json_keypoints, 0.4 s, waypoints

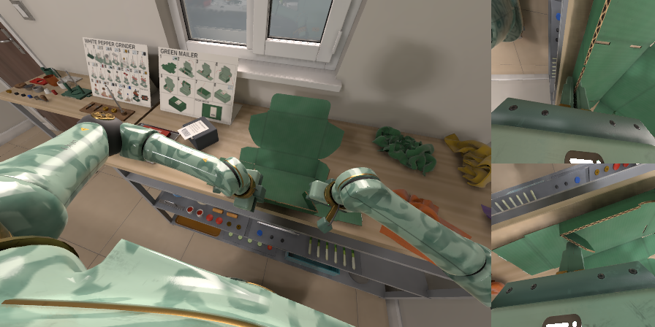R 422 -117 66, 32 15 -93, 2 99 16, 0. L 387 52 47, 29 -35 -89, 95 0 31, 3. Base. Head 17 52. Camera 123 22 563, 59 18 -78, 29 -96 0
{"right": {"points": [383.3, -134.5, 178.5, 422.1, -126.7, 64.8, 422.4, -107.0, 68.0]}, "left": {"points": [352.1, 93.8, 153.8, 398.1, 51.9, 50.6, 376.7, 51.9, 43.5]}, "base": [0.0, 0.0, 0.000], "head": [0.299, 0.899]}

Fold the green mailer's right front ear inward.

{"right": {"points": [362.3, -118.9, 221.9, 398.0, -117.4, 106.9, 398.3, -97.5, 109.0]}, "left": {"points": [352.5, 93.8, 153.8, 396.7, 51.2, 50.1, 377.6, 51.3, 43.9]}, "head": [0.296, 0.899]}
